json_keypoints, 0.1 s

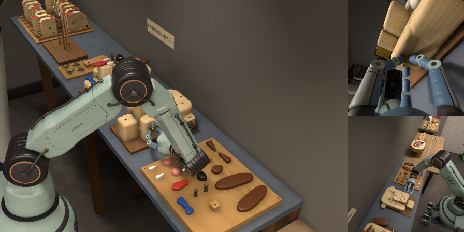R 407 118 60, -14 98 -17, 2 -16 -99, 16, tips 0 -14 146, 15 9 146, -14 9 147. Base. Camera -17 -933 957, 35 73 -59, 91 -42 2
{"arm": {"points": [423.6, 1.4, 80.4, 406.3, 121.5, 78.3, 407.0, 115.5, 42.6], "thumb": [0.0, -14.5, 146.1], "index": [14.7, 8.8, 146.2], "middle": [-14.3, 8.7, 146.5]}, "base": [0.0, 0.0, 0.000]}

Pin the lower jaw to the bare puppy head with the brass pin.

{"arm": {"points": [423.6, 0.6, 80.3, 406.1, 121.8, 84.7, 407.1, 113.7, 36.3], "thumb": [0.0, -23.1, 146.1], "index": [21.2, 12.3, 146.2], "middle": [-20.3, 11.7, 146.5]}, "base": [0.1, -0.1, 0.000]}
